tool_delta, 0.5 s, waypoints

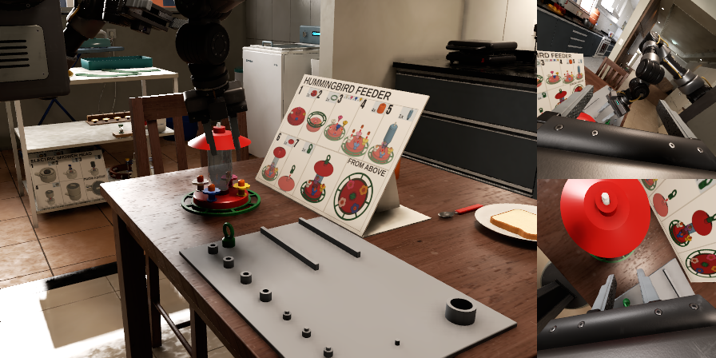R -87 255 1003, 14 96 25, 97 -19 17, 36. L -210 10 1160, 70 7 -71, -64 -36 -67, 110. Base. Camera 422, 0 31 95, 100 0 0

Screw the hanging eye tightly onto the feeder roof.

R388488536521485440500 L500500500
